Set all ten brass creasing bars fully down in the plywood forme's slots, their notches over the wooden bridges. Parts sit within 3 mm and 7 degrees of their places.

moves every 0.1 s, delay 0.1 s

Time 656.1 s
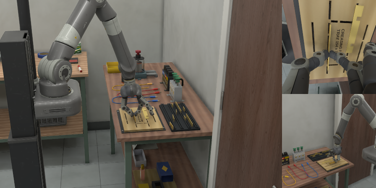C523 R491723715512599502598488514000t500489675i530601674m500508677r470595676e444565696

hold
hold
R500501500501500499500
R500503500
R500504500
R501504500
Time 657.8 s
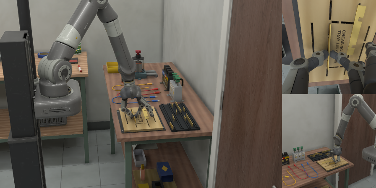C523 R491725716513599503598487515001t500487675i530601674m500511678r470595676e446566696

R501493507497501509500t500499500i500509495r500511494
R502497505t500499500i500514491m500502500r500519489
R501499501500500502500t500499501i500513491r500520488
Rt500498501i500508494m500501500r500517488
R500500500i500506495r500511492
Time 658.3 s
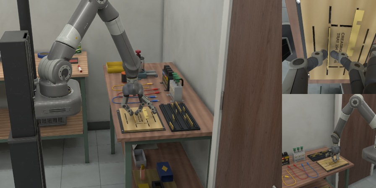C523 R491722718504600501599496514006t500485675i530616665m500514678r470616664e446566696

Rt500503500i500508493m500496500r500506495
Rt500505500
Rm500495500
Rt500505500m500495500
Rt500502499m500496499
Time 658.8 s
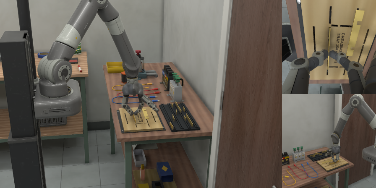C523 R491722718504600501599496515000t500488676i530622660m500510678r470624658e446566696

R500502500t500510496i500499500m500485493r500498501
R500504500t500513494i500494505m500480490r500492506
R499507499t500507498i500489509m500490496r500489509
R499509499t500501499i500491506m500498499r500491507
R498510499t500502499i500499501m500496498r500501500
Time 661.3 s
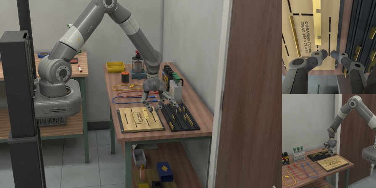C523 R521716715504600501599496511007t500484676i530624657m500514678r470624657e456570692

R543500498
R537501498500501499500
R530503498
R523504498501501499500
R515505499501502499500
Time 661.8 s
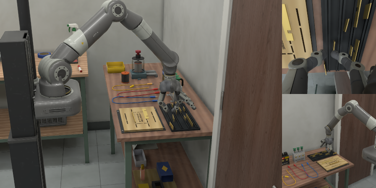C523 R542717714504600500600496509008t500483676i530625657m500515678r470624657e468581692

R508505500
R503504500
R501501500500500499500
hold
hold
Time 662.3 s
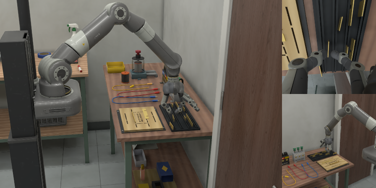C523 R545718714505600501600494507008t500483676i530625657m500515678r470624657e470584692

R499505500
R498509500
R499512500e501507506
R500512500e502508506
R500510500e503506503
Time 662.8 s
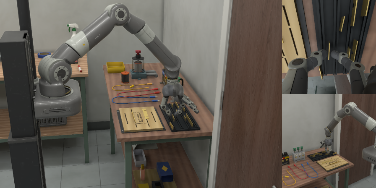C523 R545723714505600501600495507008t500483676i530625657m500515678r470624657e471586694

R500507500e502503501
Re501502500
hold
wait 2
Rt500504500m500496500
hold
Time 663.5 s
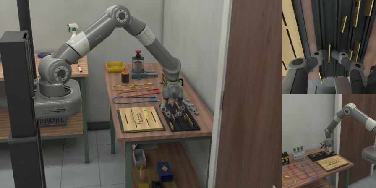C523 R545725714506600501600494507008t500483675i530625657m500515678r470624657e472587694

Rm500496500
Rt500499500m500495500
hold
Rt500504499i500499501m500495498
Rt500514495i500495505m500483491r500495505
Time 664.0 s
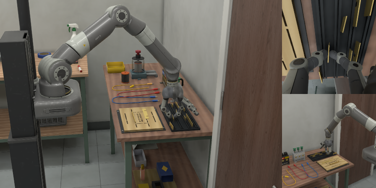C523 R545725714506600501600494507001t500484676i530625657m500509678r470624657e472587694

Rt500522490i500493506m500471483r500493506
Rt500524488i500493506m500469481r500493506
Rt500524487i500492506m500469481r500490508
R502497500i500492506r500493505
R502493500t500524488i500492506
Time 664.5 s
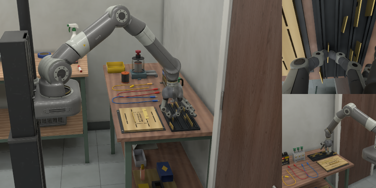C523 R544725714505600501600495507000t500487675i530617664m500506676r470614666e472587694

R501488500i500492505r500497502
R499483500i500492505r500496502
R497481499500497500500
R493483497500489499500i500493504r500496502
R489488496500484499500r500494503
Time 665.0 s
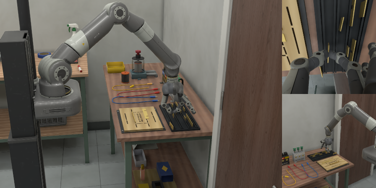C523 R544717713506600501599494511000t500488675i530605672m500507677r470606671e468581691

R484493495500482500500
R483496494500482500500i500497501r500494503
R482497495500482500500i500497501r500495502
R482499494500482499500i500497501r500495502
R482500494500482499500i500496501r500496502
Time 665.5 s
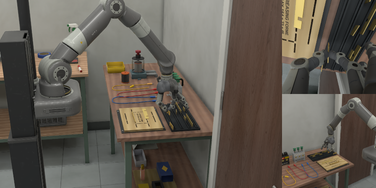C523 R536714711506600503591493541000t500488675i530598675m500507677r470599674e466574686

R481500495500482500500
R482500494500482500500
R482500494501482500500
R482499494501482500500
R482499494501482500500
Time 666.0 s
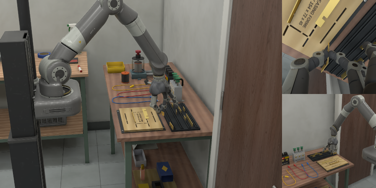C523 R524714708506600507568491573000t500488675i530594676m500507677r470595676e464567677

R482500494501482500500
R482500494501482500500
R482500494500482500500
R482500495500483500500
R481501495501483501500
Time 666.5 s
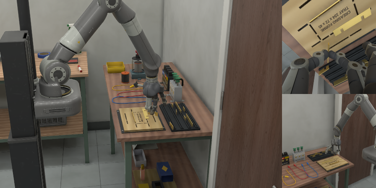C523 R515714705505599509541489590000t500488675i530594676m500507677r470595676e463564670

R483501494501482500500
R483503494501482500500
R483506494501482501500
R484508495501482501500
R488512496501483500500
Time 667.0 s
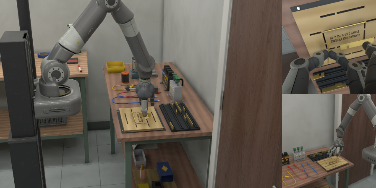C523 R504716702500599512505488599000t500488675i530594676m500507677r470595676e464563662

R492516498501486500500
R497516499500490500500
R500512499
R500507500
R499503500
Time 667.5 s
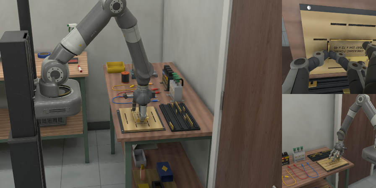C523 R502723701498599513486487598000t500488675i530594676m500507677r470595676e469567662

hold
R500500500
hold
hold
R500501500500499500500
R501502500
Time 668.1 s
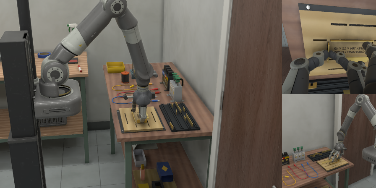C523 R501724701498599513486487598000t500488675i530594676m500507677r470595676e469567662

R501503500t500523488m500470482
R500504500
R499505500
R500505500
hold
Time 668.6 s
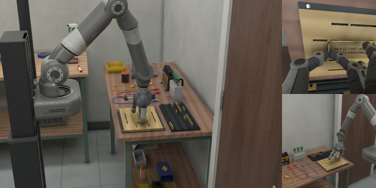C523 R502725701498599513485487598000t500488675i530594676m500507676r470595676e470568662

hold
Rt500517492m500476488
R500503500t500506498m500491497
R500500500t500499500m500501500
R500498500t500498500m500502500
R499495500t500498500
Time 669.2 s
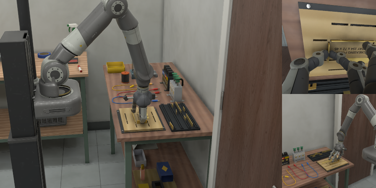C523 R502725701498599513485487598000t500486675i530594676m500510677r470595676e470568662

R499493500
R499493501495500499500i500502499m500501500r500502499
R500494502491500498500i500509496m500502500r500508496
R500496503t500499500i500519490m500503501r500517491
Ri500517490m500503501r500522486
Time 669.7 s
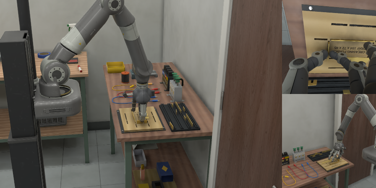C523 R501722702499600505485495599003t500485675i530603672m500512677r470603673e465566669

R501499498499501500500t500498501i500516489r500519487
Ri500513491
R500500502m500501500r500507494
Rt500504500i500507495m500496500r500504496
Rt500505500
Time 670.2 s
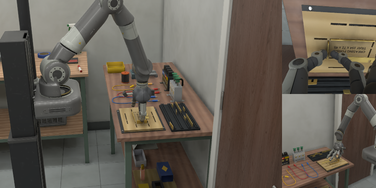C523 R502721702499600504486496599005t500484676i530623659m500513678r470621660e465566670

Rt500505500m500496500
Rt500505500m500496500
Rt500506498i500498501m500491497r500503497
R500502500t500514494i500495504m500479490r500500499
R500504500t500517492i500493506m500475487r500494504
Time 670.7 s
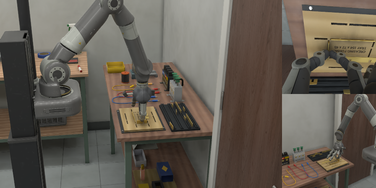C523 R502721702499600504486496599000t500489676i530623658m500508678r470620661e465566670

R500507500t500510495i500492506m500484492r500489508
R499509499t500503498i500492506m500494497r500488508
R499511499i500492506r500499501
R499513498i500492505r500508494
R499514498i500497502m500496499r500514490
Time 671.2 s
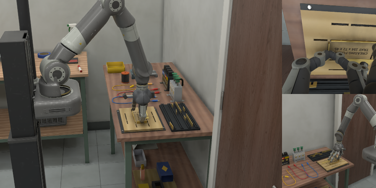C523 R502725702500600504486496599000t500492674i530611668m500506676r470606672e467568671

R499513499t500502500i500502499m500495499r500512491
Ri500506496r500511492
R498511499
hold
Ri500503498r500504497
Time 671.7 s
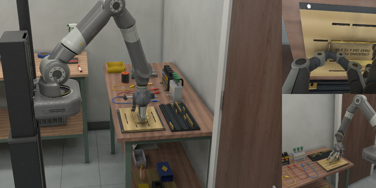C523 R502726702500600504486496599000t500492674i530614666m500506676r470617664e467568671

R498510499i500501499m500496499r500501499
R498503499t500501500i500499500m500498500r500499500
R499495499t500499500i500498501m500501500r500499501
R500486499500504500500t500497500m500502500
R504479500500509500500t500495500i500502499m500503500r500504497
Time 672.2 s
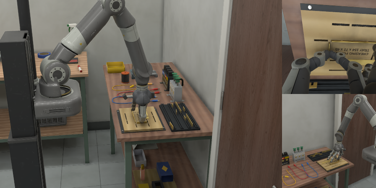C523 R501724701499600504486496599000t500491674i530614665m500508677r470615666e466568671

R514480501500514500500t500495501i500506496m500504501r500506495
R525485502500518500500t500495501i500508494m500504501r500506495
R530492503500519501500t500496501i500507494m500504501r500505495e503504506
R532496503500519501500t500497501i500505496r500505496
R532499503500519500500i500503497r500504496
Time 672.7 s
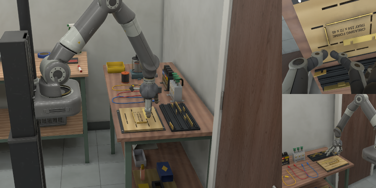C523 R514716702500600504521496598006t500485675i530623659m500514678r470620661e464566671

R533500502500519499500t500498501
R533500502501519499500i500501499r500505496
R532500503501519499500m500501500r500503497
R533500503500519500500r500504496
R532500503500519500500r500502498
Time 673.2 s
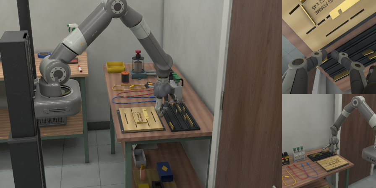C523 R533715703502600504555496583008t500483676i530625657m500515678r470623658e470573675

R532500503500519499500r500501499
R532500502500519499500
R532500503500519499500
R533501503501519499500
R533501502501518499500
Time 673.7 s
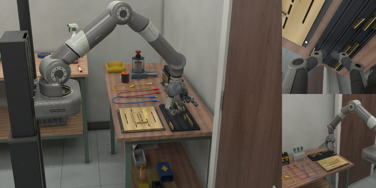C523 R551716705504600503582495557009t500483676i530625657m500515678r470624657e476583680

R532501502500518499500
R528502503500519499500
R523504502500519499500
R515506501500519499500
R508506500500518499500
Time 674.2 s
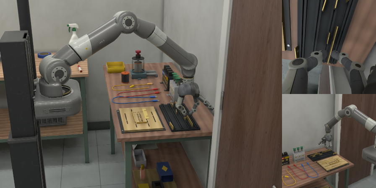C523 R565717705505600501597495524009t500483676i530625657m500515678r470624657e481594685

R504504500500510499500
R501501501
hold
R500500500500500500500
R500500500
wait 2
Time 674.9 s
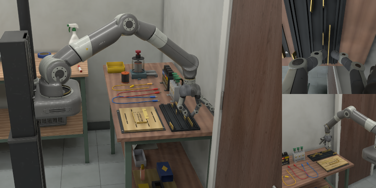C523 R566719706506600500599494515009t500483676i530625657m500515678r470624657e482595686

R500504499
R500508500
R500512500
R500512500
R500510500
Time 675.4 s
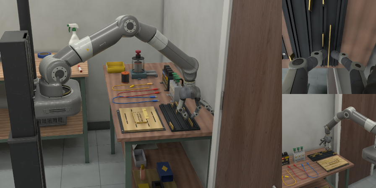C523 R566723705505600500599495515009t500483676i530625657m500515678r470624657e483597686

R500506500501500500500
R500503500
hold
hold
Rt500504500m500496500
Rt500505500
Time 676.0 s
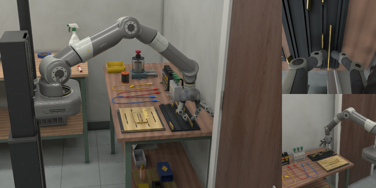C523 R566725705505600501599495515008t500484676i530625657m500515678r470624657e484599686

Rt500505500m500496500
Rt500502500m500495500
Rt500500499
Rt500502499m500499499
R500499500t500511496i500496503m500487494r500497503
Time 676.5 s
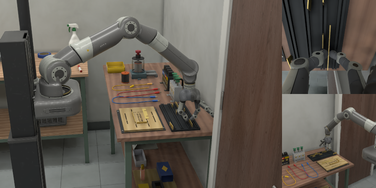C523 R566725706505600501599495515001t500485676i530625657m500510678r470624657e484599686

R500496500t500520491i500493506m500475486r500493506
R501491500t500526487i500493506m500467480r500493506
R501483500t500524487i500492506r500492506
R497479500i500492506r500492506
R486478503t500523488i500492506r500492506
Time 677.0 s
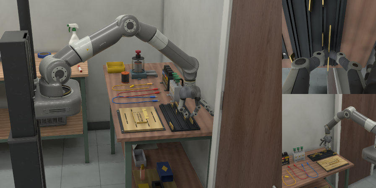C523 R566720706506600501599494515000t500489675i530616664m500508677r470616664e483597686

R474482507500500499500i500492505r500492505
R462489511500500498500i500492505r500492505
R454496513i500492505r500492505e471471512
R451499513500500499500i500492505r500492505
R451500513500500499500i500492504r500493504
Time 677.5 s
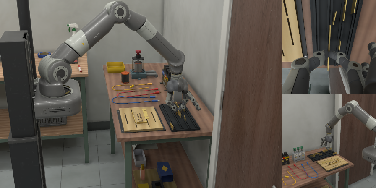C523 R548713711508600502599492515000t500489675i530604672m500508677r470604672e471582689

R450500514500500499500
R452501514501500499500i500496502
R457505512501500499500i500497501m500467480r500498501
R465510509500500499500
R478516506
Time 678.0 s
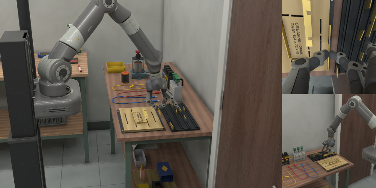C523 R521716719512599503598488515000t500489675i530595676m500508677r470598675e455570694

R489520503500500500500
R497517501
R500511500
R500505500
hold
